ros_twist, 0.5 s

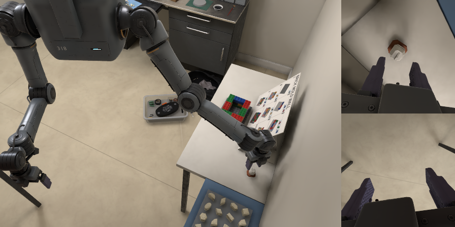R 469 -206 157, 0 0 -100, 0 -100 0, 94. L 295 744 77, 4 2 -100, 32 -95 0, 45. Base. Camera 877 394 1193, -62 -4 -79, -5 100 -1

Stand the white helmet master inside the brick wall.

right_twist: {linear: {x: 0.000, y: 0.000, z: 0.000}, angular: {x: 0.00, y: 0.00, z: 0.00}}
right_gripper: {position: 0.094}
left_twist: {linear: {x: 0.006, y: 0.005, z: -0.001}, angular: {x: 0.07, y: -0.10, z: 1.18}}
left_gripper: {position: 0.045}
cmd_vel: {linear: {x: 0.000, y: 0.000}, angular: {z: 0.000}}
